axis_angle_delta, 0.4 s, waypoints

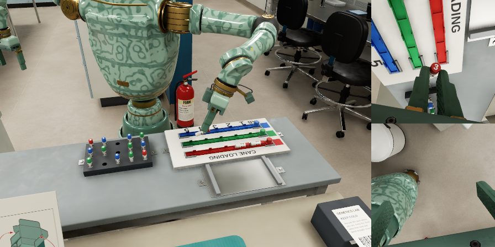R 319 -431 966, 0 0 -100, 0 -100 0, 110. L 402 469 948, 28 -29 -92, 94 26 21, 11. Base. Camera 1077 692 1457, -75 -32 -57, -39 92 0

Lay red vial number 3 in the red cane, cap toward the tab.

right position: 0.1 0.0 0.0
left position: -2.1 6.2 -2.5; rotation: -0.80 0.08 0.60 17.2; gripper: 0.0
